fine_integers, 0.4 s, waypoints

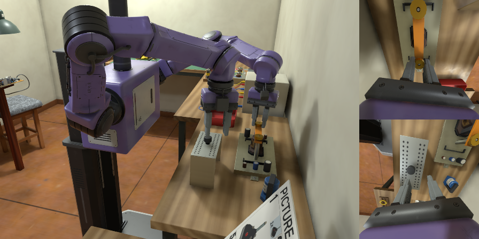R 411 -148 982, -1 0 -100, 94 34 0, 43. L 536 73 926, -1 0 -100, -98 19 1, 24. Base. Camera 492 -858 1329, -24 88 -41, 96 27 1
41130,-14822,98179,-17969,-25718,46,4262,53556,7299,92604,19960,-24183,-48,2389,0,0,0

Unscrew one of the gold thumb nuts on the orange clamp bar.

41623,-15101,98179,-22505,-21888,43,4262,53561,7295,92637,29433,-10789,4,16,29,0,0
